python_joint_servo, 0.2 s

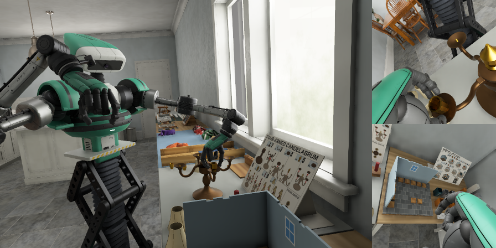R joints 47 70 -10 115 77 -95 20, 436 -335 463, -1 0 -100, 98 18 -1, 40, tips 15 9 117, 15 85 118, 6 43 74, -10 40 66, -22 39 59. L joints 76 25 -80 51 110 -100 -114, 504 152 198, 0 0 -100, 77 64 0, 36, tips 15 -22 124, 24 -72 126, 7 -73 126, -10 -41 63, -22 -40 58. Torso joints 362. Base. Camera 957 -727 538, -54 83 -16, 84 54 -8
right.servo_j([0.814, 1.217, -0.174, 2.011, 1.347, -1.658, 0.345])
right.gripper.move(0.040)
right.move_thumb(0.015, 0.009, 0.117)
right.move_index(0.015, 0.085, 0.118)
right.move_middle(0.006, 0.043, 0.074)
right.move_ring(-0.010, 0.040, 0.066)
right.move_little(-0.022, 0.039, 0.059)
left.servo_j([1.324, 0.438, -1.389, 0.886, 1.921, -1.740, -1.997])
left.gripper.move(0.036)
left.move_thumb(0.015, -0.022, 0.124)
left.move_index(0.024, -0.072, 0.126)
left.move_middle(0.007, -0.073, 0.126)
left.move_ring(-0.010, -0.041, 0.063)
left.move_little(-0.022, -0.040, 0.058)
torso.move(0.362)
base.move(0.000, 0.000, 0.000)

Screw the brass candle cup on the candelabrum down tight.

right.servo_j([0.826, 1.214, -0.178, 2.011, 1.347, -1.666, 0.347])
right.gripper.move(0.041)
right.move_index(0.015, 0.084, 0.118)
right.move_middle(0.006, 0.044, 0.073)
right.move_little(-0.021, 0.039, 0.059)
left.servo_j([1.290, 0.608, -1.372, 1.109, 1.981, -1.504, -1.645])
left.move_thumb(0.015, -0.021, 0.125)
left.move_index(0.024, -0.073, 0.126)
left.move_ring(-0.010, -0.041, 0.065)
left.move_little(-0.021, -0.040, 0.059)
torso.move(0.360)
